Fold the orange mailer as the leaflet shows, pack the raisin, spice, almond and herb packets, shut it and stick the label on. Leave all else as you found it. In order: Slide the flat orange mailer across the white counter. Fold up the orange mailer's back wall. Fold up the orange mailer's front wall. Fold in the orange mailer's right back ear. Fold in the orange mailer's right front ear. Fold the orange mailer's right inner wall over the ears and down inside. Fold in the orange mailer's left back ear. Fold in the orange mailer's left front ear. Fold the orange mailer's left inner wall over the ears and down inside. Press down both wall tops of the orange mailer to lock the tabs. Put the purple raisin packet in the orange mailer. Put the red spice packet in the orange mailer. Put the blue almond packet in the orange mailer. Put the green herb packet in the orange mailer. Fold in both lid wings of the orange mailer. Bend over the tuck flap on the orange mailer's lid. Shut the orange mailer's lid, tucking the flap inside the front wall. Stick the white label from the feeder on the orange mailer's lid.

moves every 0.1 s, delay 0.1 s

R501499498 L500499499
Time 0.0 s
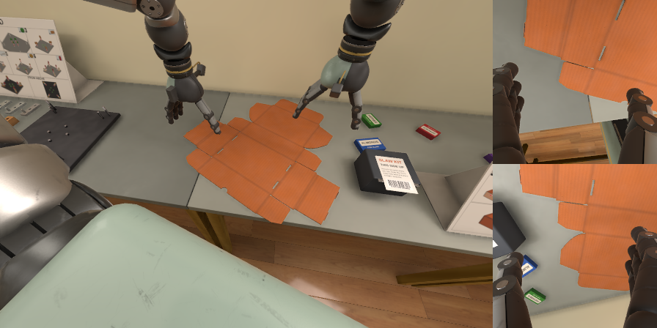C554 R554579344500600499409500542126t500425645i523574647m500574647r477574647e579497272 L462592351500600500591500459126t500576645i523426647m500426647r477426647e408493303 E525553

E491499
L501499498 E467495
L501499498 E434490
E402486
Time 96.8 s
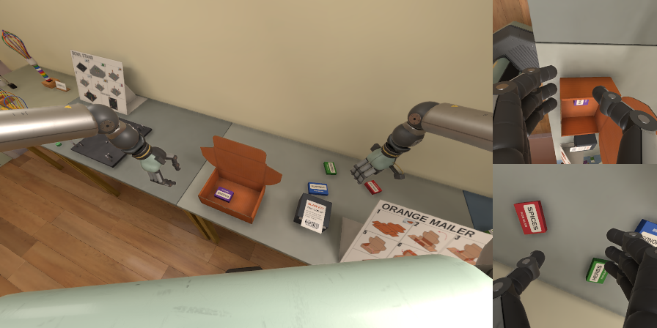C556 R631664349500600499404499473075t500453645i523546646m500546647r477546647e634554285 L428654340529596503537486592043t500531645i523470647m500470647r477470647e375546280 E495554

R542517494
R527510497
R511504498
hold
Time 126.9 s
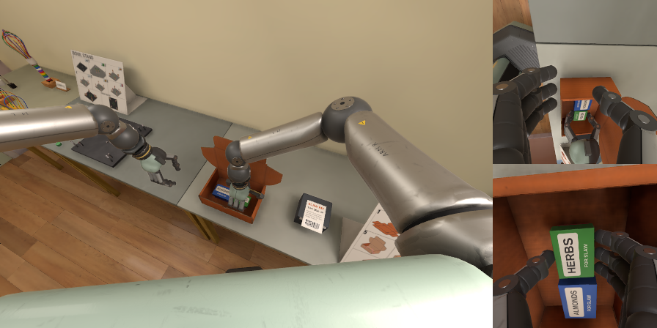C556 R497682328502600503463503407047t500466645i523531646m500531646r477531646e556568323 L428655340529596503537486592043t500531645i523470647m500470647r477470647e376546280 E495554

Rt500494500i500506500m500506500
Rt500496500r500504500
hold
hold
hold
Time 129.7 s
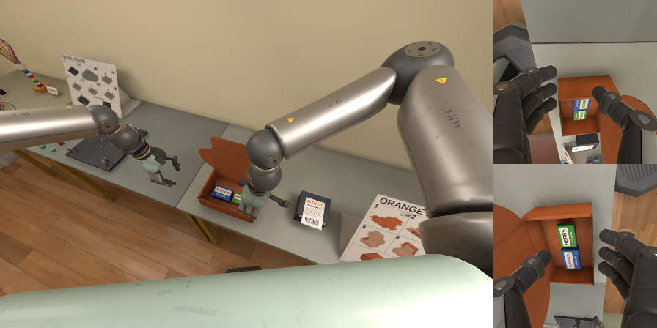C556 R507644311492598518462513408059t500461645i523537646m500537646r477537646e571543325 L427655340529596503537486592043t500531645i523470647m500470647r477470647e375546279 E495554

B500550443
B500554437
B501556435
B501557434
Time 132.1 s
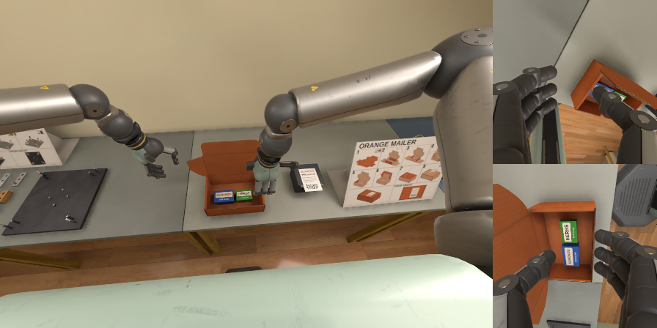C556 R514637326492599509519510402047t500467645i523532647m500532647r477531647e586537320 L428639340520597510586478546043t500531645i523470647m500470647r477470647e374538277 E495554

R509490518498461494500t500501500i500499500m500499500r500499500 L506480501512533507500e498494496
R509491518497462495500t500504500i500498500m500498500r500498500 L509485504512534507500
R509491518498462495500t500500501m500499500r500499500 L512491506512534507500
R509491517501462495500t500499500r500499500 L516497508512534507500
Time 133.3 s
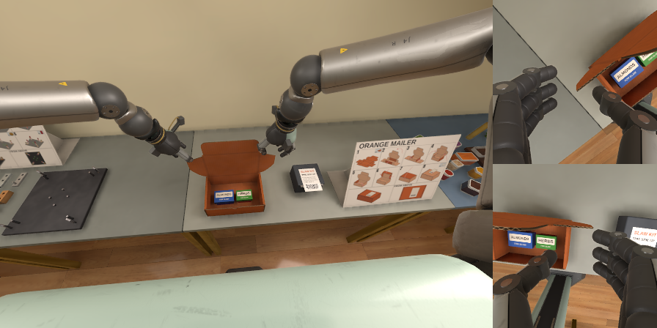C556 R525625351488597520594504535044t500468645i523529647m500530647r477530647e594522312 L443635350520594528577503437043t500531645i523470647m500470647r477470647e379534282 E495554

R510498516510464500500
R508507513508471500500
R506515508506480500500
R503521504503490500500
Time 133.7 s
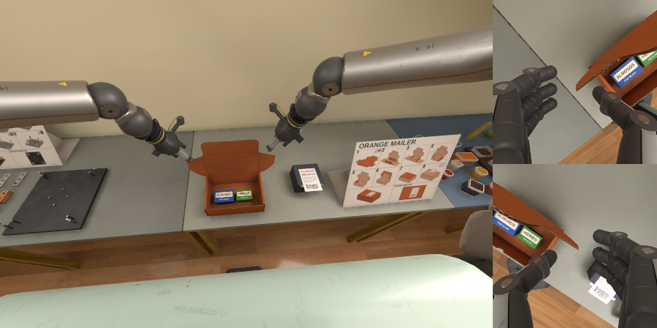C555 R529627358477594524567497574044t500468645i523530647m500530647r477530647e603524309 L443634350520594529577503437043t500531645i523470647m500470647r477470647e379534282 E495554

R500520501
R500512498
R500503498
hold
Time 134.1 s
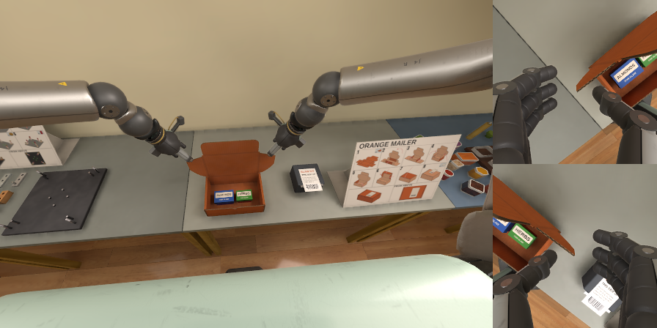C556 R529634359476594524563496577044t500468645i523530647m500530647r477530647e604529310 L443635350520594528577503437043t500531645i523470647m500470647r477470647e379534282 E495554

hold
hold
hold
R500499499 L501499500
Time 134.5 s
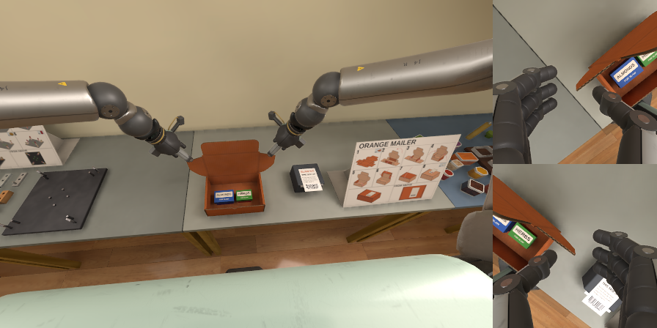C556 R529634359476594524563496577044t500468645i523530647m500530647r477530647e604529310 L443634350520594529578503437043t500531645i523470647m500470647r477470647e379534282 E495554

L502499500
hold
hold
hold
R490510497500500501500 L510510499501500500500
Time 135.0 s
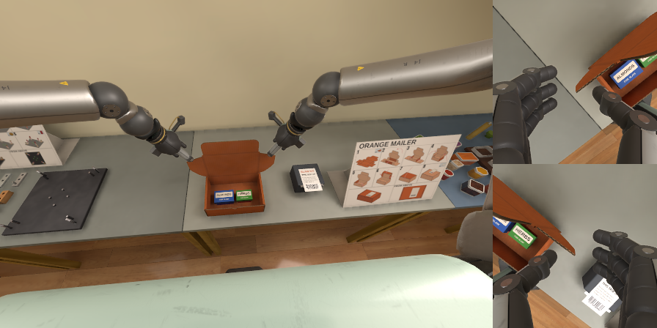C556 R529634359476594524563496577044t500468645i523530647m500530647r477530647e604529310 L443634350520594529578503437043t500531645i523470647m500470647r477470647e379534282 E495554

R480521496 L521521500501501500500
R478527497e478513516 L523527501
R480527498 L521527501
R486523498 L514523500
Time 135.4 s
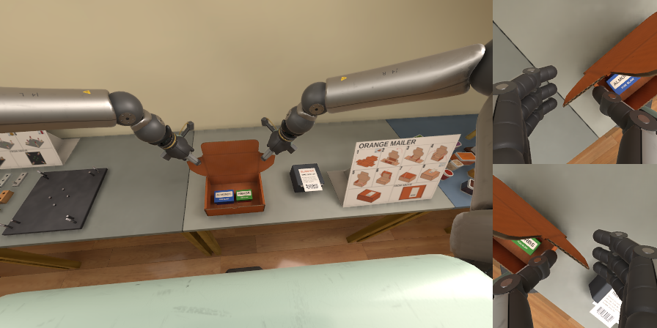C555 R522641358475594524563497577044t500468645i523530647m500530647r477530647e598533315 L450642351520594529577503436043t500531645i523470647m500470647r477470647e384538289 E495554

R493515497500502501500 L507516498500497499500
R498506495498513505500 L503506496499486495500
R501498495496526508500 L500498495497474492500e497505498
R502494492493536510500r500499500 L500494492495465490500
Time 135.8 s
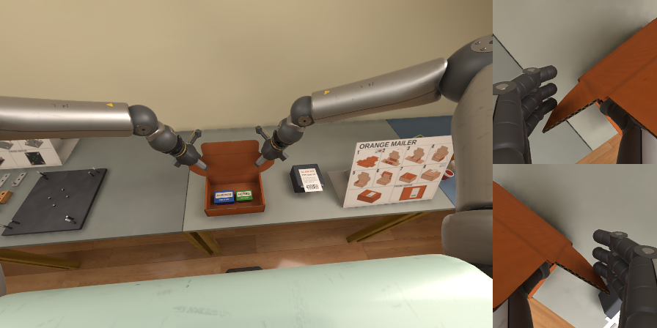C556 R518649357474593525570500572044t500468645i523530647m500530647r477531647e595538317 L454650350520593530583500444043t500531645i523470647m500470647r477470647e386543291 E495554

R501493489491541511500 L501493490493460488500
R499494488490540512500e504506499 L503494489491460486500
R495495488488536512500 L507495489491463486500
R490496488488526510500r500496499 L512497489491474488500r500503499
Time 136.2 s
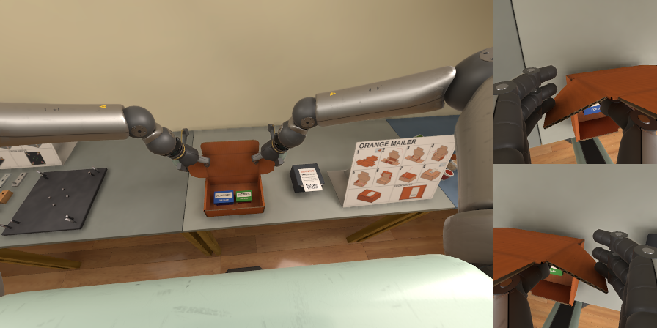C556 R519647353475593527596519522044t500468645i523530647m500530647r477532647e598541316 L454647347519593532598481497044t500532645i523470647m500470647r477468647e383545289 E495554

R486498488489516509500 L516499490490484490500r500504499
R485500491490517512500r500495499 L516500493491483487500r500506499
R487501494490521516500r500494499 L514501497493479483500r500507499
R489502496493519519500r500493499 L512502498497481480500r500507499
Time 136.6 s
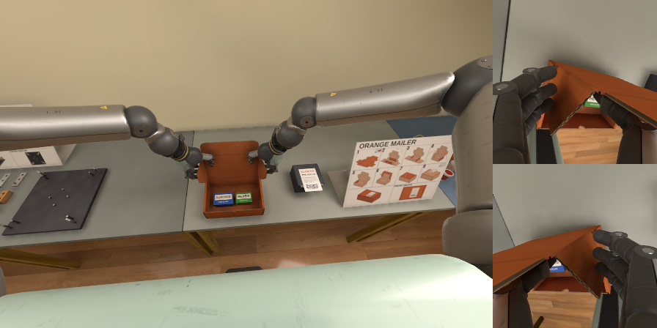C556 R513646349469593521593535485043t500469645i523530647m500530647r477533647e600545315 L460647343526593526588466533044t500532645i523470647m500470647r477466647e383548289 E495554

R490502497497514519500 L511501499501486481500r500506499
R494501498499508512500 L506500499502492488500
R500498499t500499500 L500499499r500504500
R513492497498500501500 L488492495498500498500r500504500e492492491
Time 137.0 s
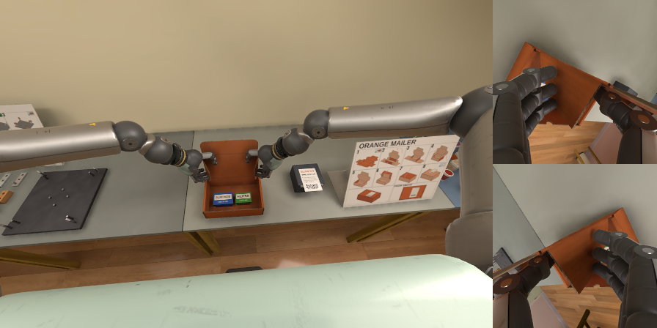C555 R509647348452585522576553463043t500469645i523530647m500530647r477529646e608553311 L465648344542585532568447551043t500531645i523470647m500470647r477471646e376556282 E495554

R526485495496500502500 L476484490495500497500
R532477493492504504500 L470476487492496495500
R535473493487510505500 L469473487488490492500r500501500
R532479498479519505500r500499500 L470479493481481491500
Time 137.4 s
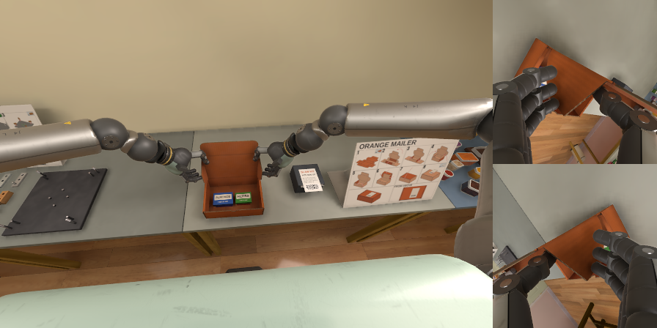C556 R518641346450584518573553457044t500468645i523530647m500530647r477528646e618551303 L456642340546585528564447556043t500531645i523470647m500470647r477473646e370552273 E495554

R527488505475525504500r500502500e507493493 L472488501476476492500r500497500
R515496507483517502500r500503501 L484496504483483495500
R505499504 L495499503r500497500
R501499500499500500500r500502500
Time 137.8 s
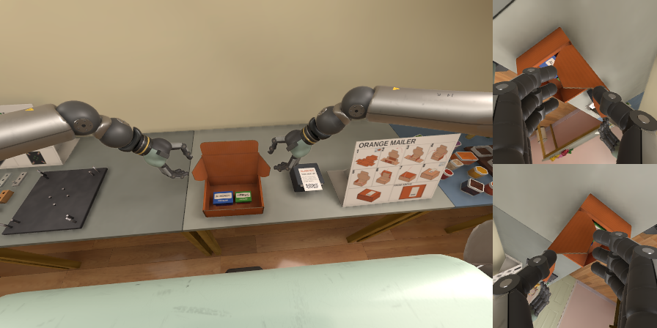C555 R529634348449585508554539425044t500468645i523530647m500530647r477528646e623547300 L445635339549585518538461584043t500531645i523470647m500470647r477472646e367550269 E495554

R500499497500500500500 L500499497500500501500
hold
hold
hold
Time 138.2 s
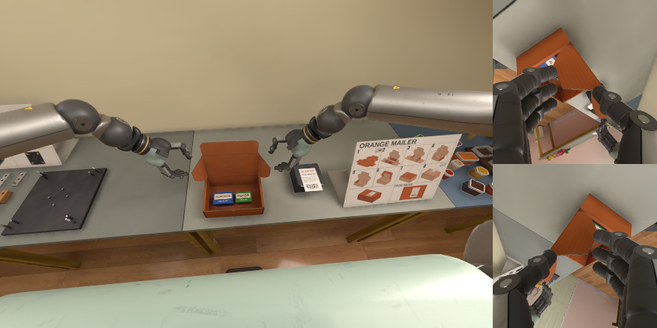C555 R529634348448585507553538425044t500468645i523530647m500530647r477530646e623547299 L445635339549586517538462584043t500531645i523470647m500470647r477470646e367550268 E495554

hold
R500500500
R500500499 L501500499
R500500499
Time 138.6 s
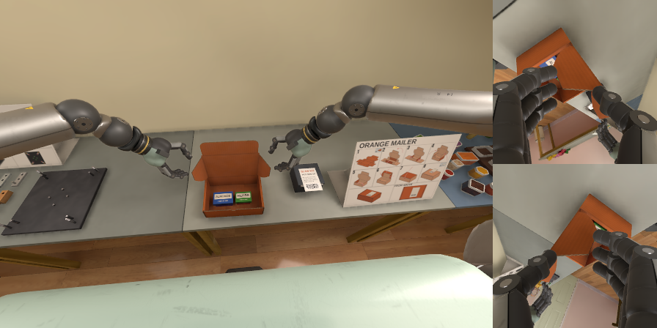C556 R529635348449585507553538425044t500468645i523530647m500530647r477530646e623547299 L445635339549586517538462584043t500531645i523470647m500470647r477470646e367550268 E495554

hold
hold
hold
R505509501485518501500 L493503511489487498500
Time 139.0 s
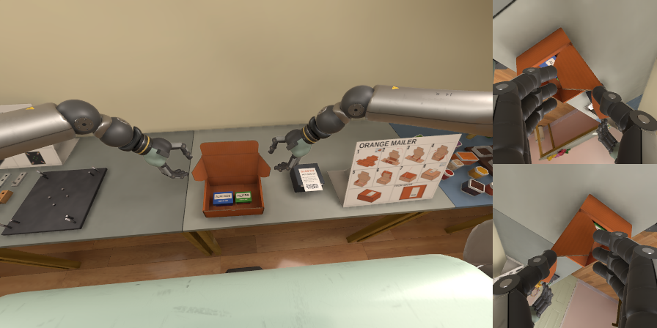C555 R529635348449585507553538425044t500468645i523530647m500530647r477530646e622547299 L445635339549586517538462584043t500531645i523470647m500470647r477470646e367550268 E495554

R509519503471534502500 L486507523477474496500e515498526
R503529505471534503500 L485509528473470495500e520501530
R494531505478525502500 L488511526475472496500
R485521500487514503500 L502522513484483498500
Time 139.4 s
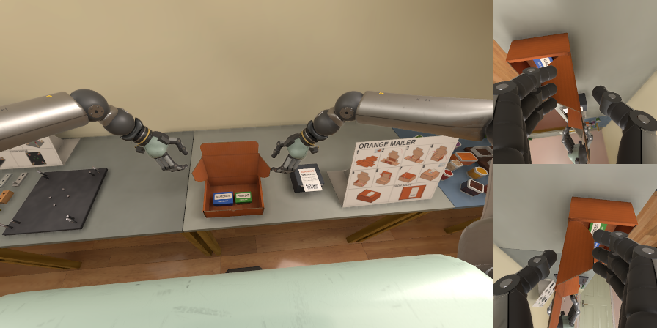C555 R530645350448585498515507401044t500468645i523530647m500530647r477530646e619552302 L440640349549587507502491600043t500531645i523470647m500470647r477470646e372551277 E495554

R478505496496505505500 L517530500495495499500
R476499493499500510500 L522525494
R476500493500500515500 L519512497
R479501495500500516500 L513504499
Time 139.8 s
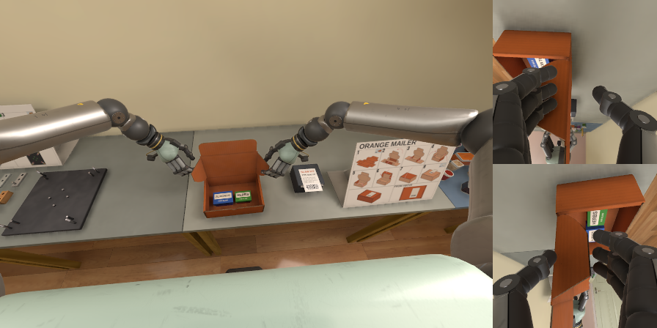C556 R521648348438578494508499400044t500468645i523530647m500530647r477531646e616559305 L446650350550586503493500600043t500531645i523470647m500470647r477470646e378557283 E495554

R481501497500500514500 L507501500
R488500498500500509500
R495499498t500501500
L500499498
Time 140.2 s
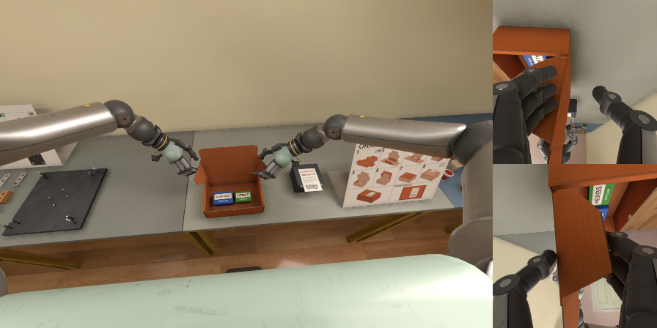C556 R514649347426567494508500400044t500468645i523530647m500530647r477531646e617566303 L448651350550586504493500600043t500531645i523470647m500470647r477470646e379558285 E495554

R500499498 Lr500499501
hold
hold
hold
R500499498 L501499498r500499500
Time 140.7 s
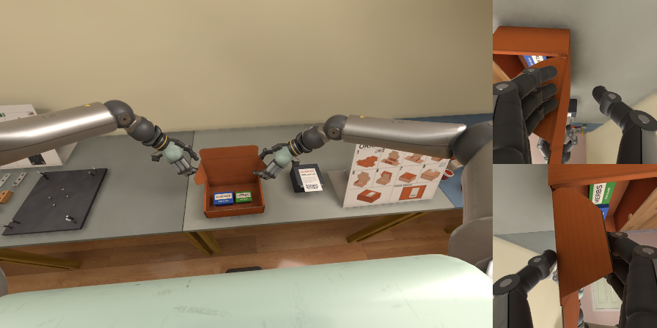C556 R514649347426567494508500400044t500468645i523530647m500530647r477531646e617566303 L449651350550586504493500600043t500531645i523470647m500470647r477470647e379558285 E495554

hold
L500498498
hold
hold
R497500499500500502500t500501500i500499500m500498500r500499500
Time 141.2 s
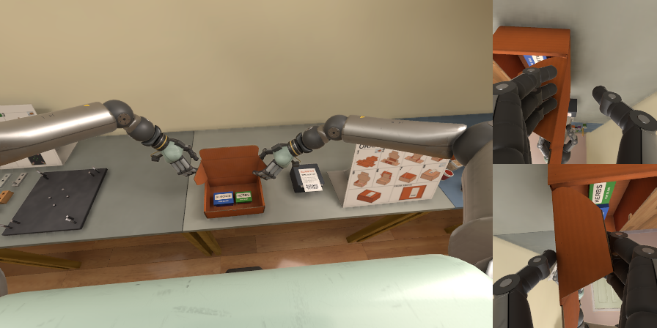C556 R514649347426567494508500400044t500468645i523530647m500530647r477531646e617566303 L449651350550586504493500600043t500531645i523470647m500470647r477470647e379558285 E495554

R493500500500500504500t500505500i500495500m500495500r500496500
R491499502m500495500r500495500
R491499502t500505500i500495500m500495500
R492499501t500505500i500495500m500495500r500495500
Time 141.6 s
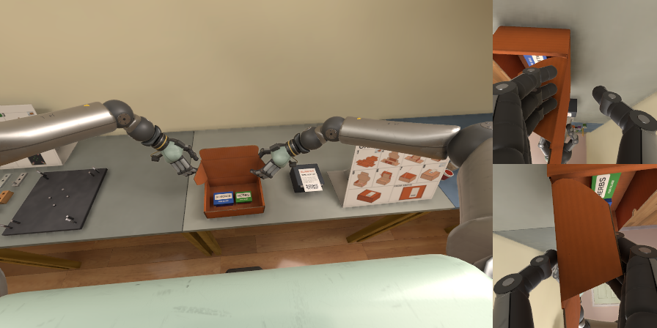C556 R511649348424564494508500400036t500472645i523526647m500525647r477527646e616567303 L449651350550586504493500600043t500531645i523470647m500470647r477470647e379558285 E495554

R494499501t500505500i500501500m500495500r500496500 Lr500499499
R494499501t500500499i500501500m500495500r500496500
R494499501t500499500m500495500r500496500 L500500498
R494499502m500495500r500496500 L493499495r500499500
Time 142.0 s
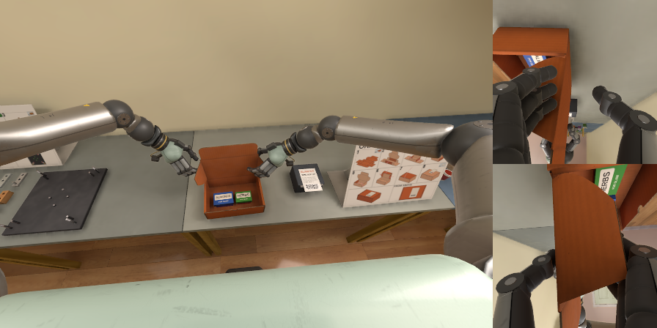C556 R508649349424565494507500400029t500473645i523527647m500519647r477522646e614568305 L448651350550586504493500600043t500531645i523470647m500470647r477470646e379558285 E495554

R495500502m500495500r500496500 L486499491r500499501
R497500502m500495500r500496500 L488495485500499499500
R498499501m500495500r500496500 L496492480500500498500r500501500
R499499501m500495500r500496500 L506494484500500496500r500501500
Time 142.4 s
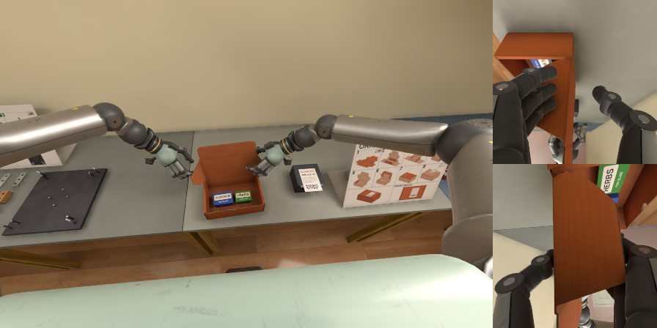C556 R506649350424565494508500400024t500472645i523527647m500514647r477517646e612568306 L445650345551586504492500600043t500531645i523470647m500470647r477469647e376558280 E495554

R500499501m500495500r500496500 L516498491500500493500
Rm500495500r500496500 L522500496501500489500
Rm500495500r500496500 L524501499501500485500
Rm500495500r500496500 L523501499501500484500
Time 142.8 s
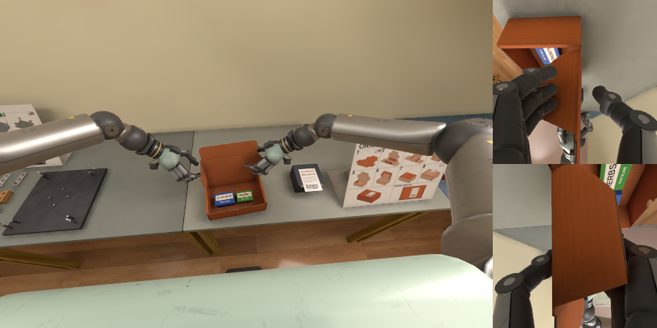C556 R506649351424565494508500400018t500472645i523526647m500508647r477513646e612568307 L452649342562578505492500600043t500531645i523470647m500470647r477470646e373560277 E495554

Rr500496500 L521500499502500486500
Rr500495500 L513499498501500491500
Rr500495500
Rr500495500 L501499499r500499501
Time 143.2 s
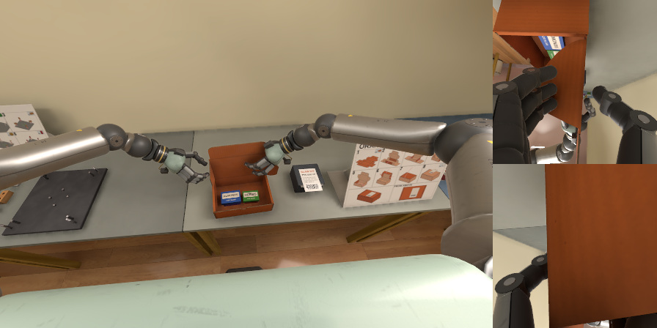C556 R506649351424565494508500400014t500472645i523526647m500504647r477508647e612568307 L459649342574567505493500600043t500531645i523470647m500470647r477470646e373566275 E495554

Rt500511497i500495499m500495498r500497498
Rt500502500i500499500m500500499r500499500
Rt500504500i500496500m500501500
Rt500503501i500496500r500500501 L501500499
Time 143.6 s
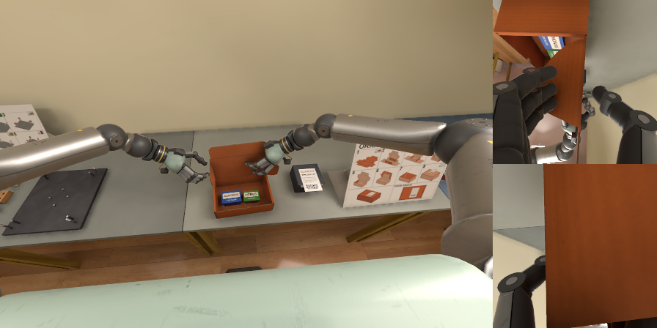C556 R506649351424565494508500400008t500477644i523524646m500502646r477504646e612568307 L459649342574567505493500600043t500531645i523470647m500470647r477470647e373567275 E495554

Rt500504500i500495500
Rt500505500i500496500 L501500499
Rt500505500i500496500
Rt500505500i500496500
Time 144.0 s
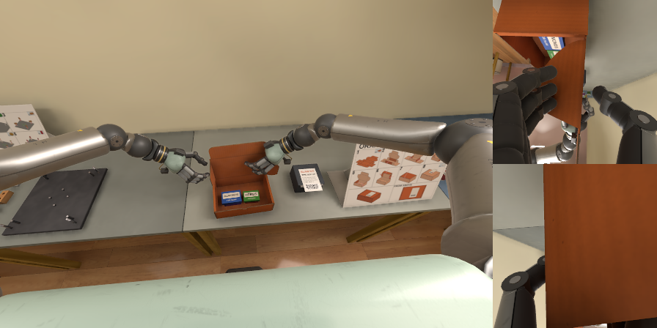C556 R506649351424565494508500400005t500481645i523519646m500504646r477504647e612568307 L459649343574567505493500600043t500531645i523470647m500470647r477470647e373567276 E495554

Rt500499500i500496500 Lr500500499
Ri500496500 Lt500499500i500501500m500501500r500502499
Ri500496500 L504499500500500499500t500496500i500505500m500504500r500506500
Ri500496500 L507500501501500497500t500495500m500505500r500505500e504501506
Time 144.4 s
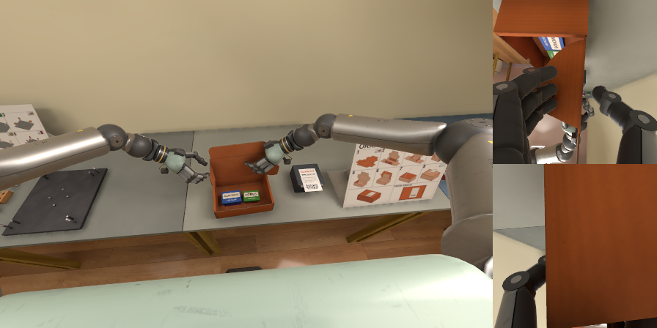C556 R506649351424565494508500400006t500480645i523514646m500504646r477504646e612568307 L459649343574567505493500600043t500531645i523471647m500471647r477470646e373567275 E495554

Ri500495500 L509500503501500497500i500505500m500505500r500505500
Ri500495500 L509499503t500495500i500505500m500505500r500505500
Ri500495500 L509499503t500495500i500505500m500505500r500505500
Ri500495500 L508499502i500505500m500505500r500505500
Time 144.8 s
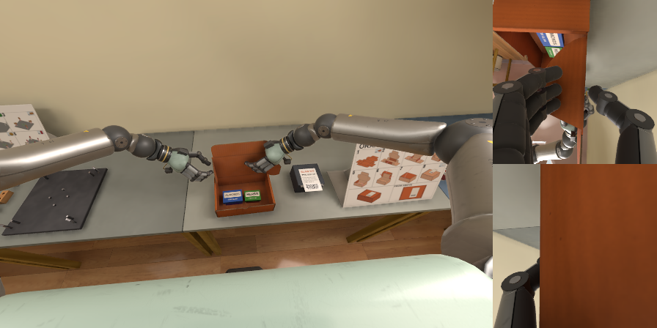C556 R506649351424565494508500400007t500479645i523509647m500504646r477504646e612568307 L463649344577564506493500600031t500526645i523477647m500477646r477475647e374567277 E495554

Rt500505498i500499499m500499499r500498499 L506499502t500496500i500505500m500505500r500505500
Rt500515494i500495497m500494497r500493497 L505499503t500496500i500505500m500505500r500506500
Rt500524490i500491495m500489495r500489495 L505499503t500496500i500505500m500505500
Rt500525488i500490495m500489494r500489494 L504499502t500496500i500505500m500505500r500507499
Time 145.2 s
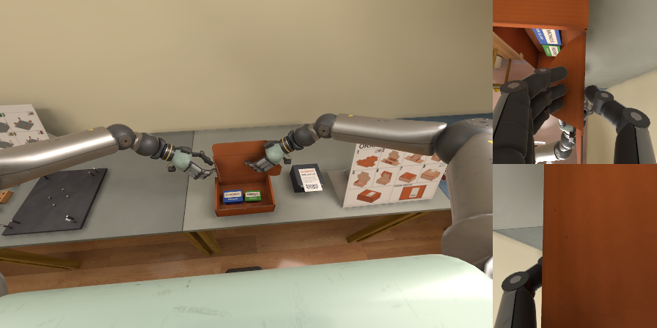C556 R506649351424565495507500400000t500483644i523504645m500500645r477500645e612568307 L465649346577564506493500600021t500521645i523483647m500483647r477479647e376568279 E495554

Rm500489495r500490495 L503499502t500496500i500505500m500505500r500507499
Rt500522489 L502499503t500496500i500505500m500505500
Lt500496500i500505500m500505500r500507499
Ri500493497 L501499502t500496500i500505500m500505500
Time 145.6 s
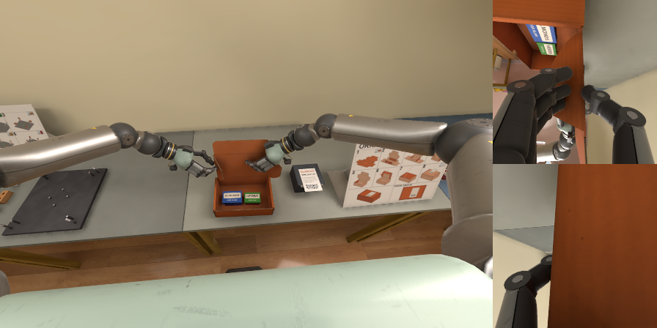C556 R507649351424565495507500400000t500485644i523502644m500500645r477498644e612568307 L466649347577564505493500600009t500516645i523489647m500489647r477482647e377568281 E495554

Rr500492496 Lt500496500i500505500m500505500r500506499
Lt500496500i500505500m500505500r500507499
L500499500t500496500m500504500r500501499
Lt500498499i500501499m500501499r500503499
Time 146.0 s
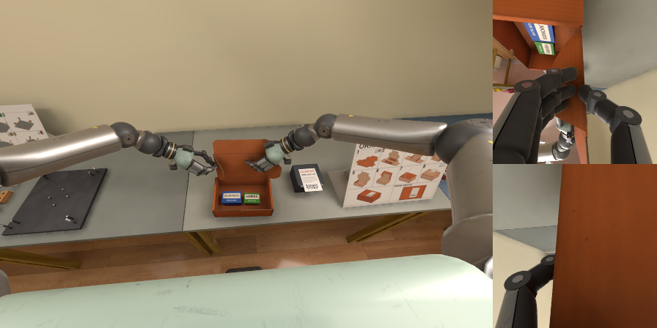C556 R507649351424565495507500400000t500485644i523502644m500500645r477498644e612568306 L466649347577564506493500600001t500513645i523494647m500494647r477484647e377568281 E495554

Lt500496498i500502499m500502499r500505498
hold
hold
R499499499t500515494i500495498m500492497r500495498
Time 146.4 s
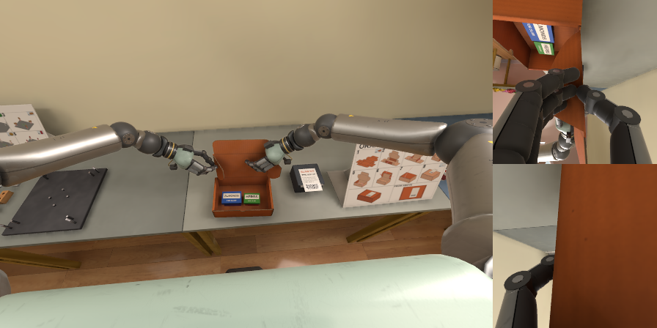C556 R506649351424565495507500400000t500485644i523502644m500500645r477498644e612568306 L466649348577564506493500600000t500511644i523496646m500495646r477484647e377568281 E495554

Rt500504499i500499500m500498500r500499500
R500499498t500499500i500501500m500501500r500501500
R500499497
R501499496t500500499m500501499r500501499
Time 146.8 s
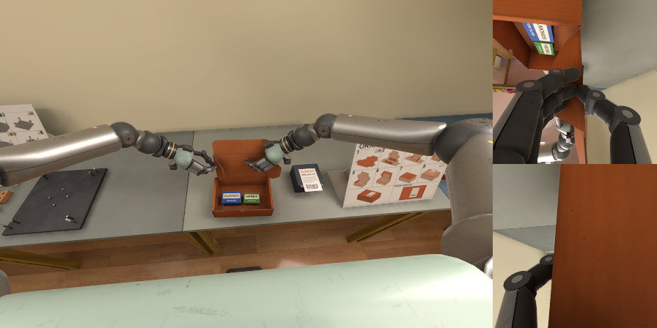C556 R506649351424565494507500400001t500483644i523503644m500501645r477499645e612568307 L466649348577564506493500600000t500511644i523497646m500495646r477484647e377568281 E495554

R502499496t500500499i500502500m500501500r500502500
R504499496t500498499i500504500m500504500r500504500
R505499496t500493500i500512501m500511501r500512501 Lr500504499
R506499496500500499500t500487500i500516502m500519501r500519502 Lt500497499r500504499
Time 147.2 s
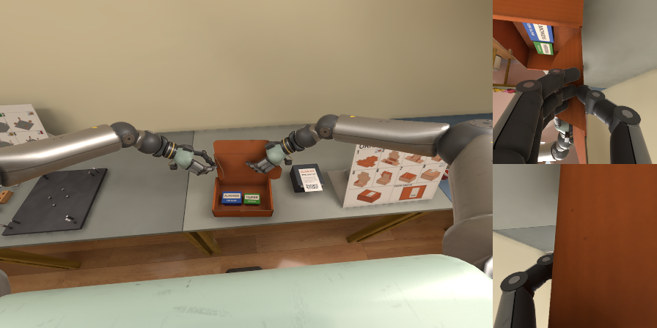C556 R507649350424565495507500400006t500480644i523506644m500503645r477502644e613568306 L466649348577564506493500600000t500510644i523497646m500495646r477486646e377568281 E495554

R508499496500500498500t500483500i500518502m500520501r500520502 Lt500496499i500501499m500502499
R510499497500500497500t500485500i500515501m500518501r500518501 Lt500495498i500502499m500503498r500502499
R511498497500500496500t500494501i500510501r500512501e501491501 Lt500495498i500502499r500502500
R514496497500500493500t500500501r500507500 Lt500494498i500502500m500504499r500502500
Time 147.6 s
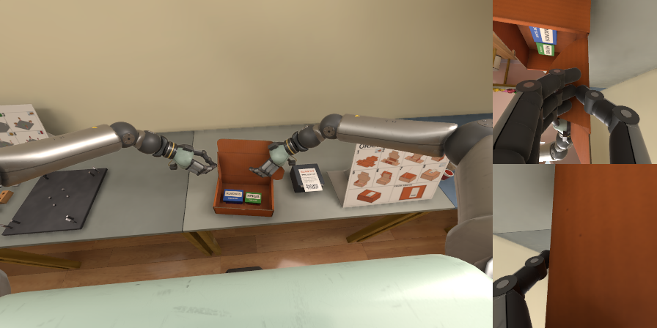C556 R511649349426567494507500400044t500464644i523525646m500525646r477524646e615567305 L466649348577564506493500600000t500509643i523498645m500495646r477490645e377568281 E495554

R516495497501499491500t500503500 Lt500494498i500502500m500505499
R518493498501500489500t500504500 Lt500496499i500501500m500505499
R520490498501500487500 Lt500501500i500499501m500503499r500498501
R522485499501500484500t500503500 Lt500500501
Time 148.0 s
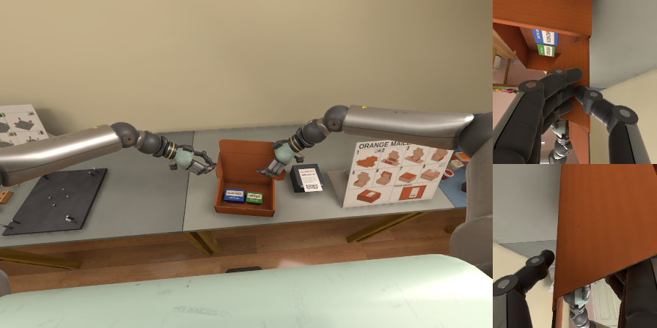C556 R519647348437577495507500400045t500466645i523528647m500529647r477529646e616561304 L466650348577564506493500600000t500508644i523499645m500494647r477492645e377568281 E495554

R520481500501500484500t500503500 Lt500499500
R512486500500500490500 Li500499500m500503499
hold
R501499499
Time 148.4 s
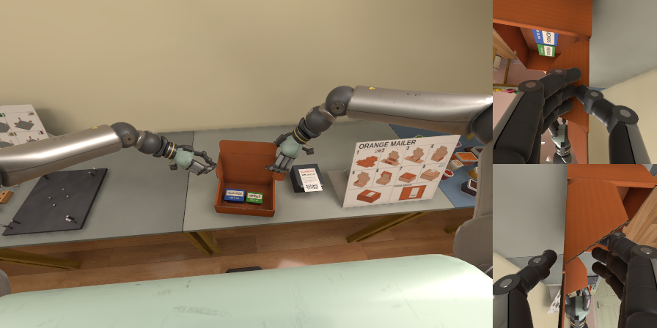C556 R526641349451587496508500400043t500468645i523529647m500529647r477529646e616553306 L466650348577564506493500600000t500509644i523498646m500494647r477491645e378568281 E495554

hold
R504493500
R513474502501500497500
R515456504501500496500
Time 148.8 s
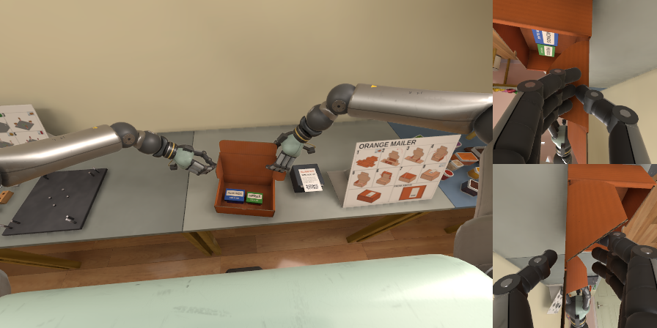C556 R527639349452587496508500400042t500469645i523529647m500529647r477529646e616552305 L466650348577564506493500600000t500509644i523498646m500494647r477491645e377568281 E495554

R500449504
R480450503499499501500
R462456503499499503500e479482515
R452467502500500504500e473486518
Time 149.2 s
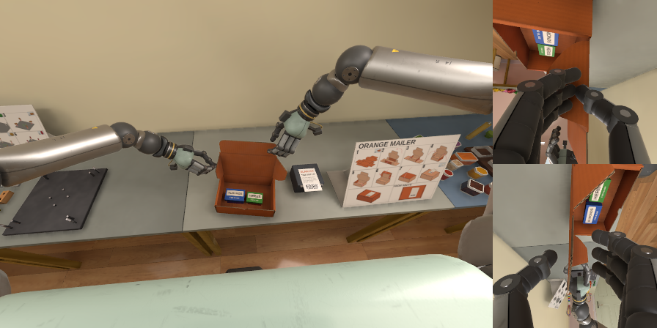C555 R524618351453588496508500400042t500469645i523529647m500529647r477529646e615543305 L466649348576564506493500600000t500509644i523498646m500494647r477491646e377568281 E495554

R448481500
R451492498
R462502497
R476505497500500501500
